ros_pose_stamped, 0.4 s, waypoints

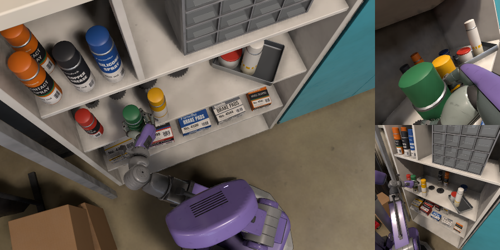R 184 564 212, 42 80 -42, 88 -47 0, 54, tips 16 13 123, 20 82 123, 4 82 123, -13 82 120, -28 80 106. Camera -100 214 1513, 25 13 -96, 41 -91 -1
pose: {position: {x: 0.1838, y: 0.5640, z: 0.2125}, orientation: {x: -0.723, y: -0.435, z: -0.459, w: 0.278}}
gripper: {position: 0.0540}
thumb: {thumb_x: 0.0156, thumb_y: 0.0133, thumb_z: 0.1225}
index: {index_x: 0.0204, index_y: 0.0823, index_z: 0.1232}
middle: {middle_x: 0.0036, middle_y: 0.0821, middle_z: 0.1231}
ring: {ring_x: -0.0130, ring_y: 0.0817, ring_z: 0.1197}
little: {little_x: -0.0279, little_y: 0.0795, little_z: 0.1065}

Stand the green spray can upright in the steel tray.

pose: {position: {x: 0.2038, y: 0.4703, z: 0.2541}, orientation: {x: -0.759, y: -0.371, z: -0.480, w: 0.237}}
gripper: {position: 0.0390}
thumb: {thumb_x: 0.0183, thumb_y: 0.0490, thumb_z: 0.1114}
index: {index_x: 0.0199, index_y: 0.0667, index_z: 0.1232}
middle: {middle_x: 0.0041, middle_y: 0.0696, middle_z: 0.1208}
ring: {ring_x: -0.0125, ring_y: 0.0760, ring_z: 0.1190}
little: {little_x: -0.0280, little_y: 0.0796, little_z: 0.1065}
